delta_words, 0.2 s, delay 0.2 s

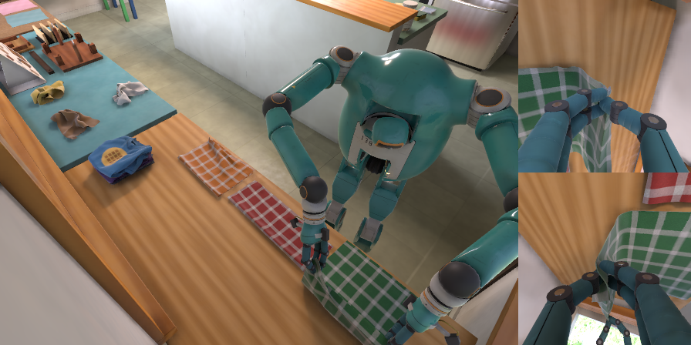R 152 831 383, 5 85 -53, 73 33 60, 0, tips 0 -4 146, 12 2 146, -12 6 148. L 317 831 192, -42 85 -31, -63 -52 -58, 0, tips 0 2 141, 12 -5 145, -12 -5 145. Base. Camera 1761, 0 74 67, 100 0 0

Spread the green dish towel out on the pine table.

R right 27 down 4 away 25 tipaway 1t500531479i500477486m500472484 L right 23 down 4 away 21 tipaway 1 tipright 1t500481488i500518490m500519489 B500500500
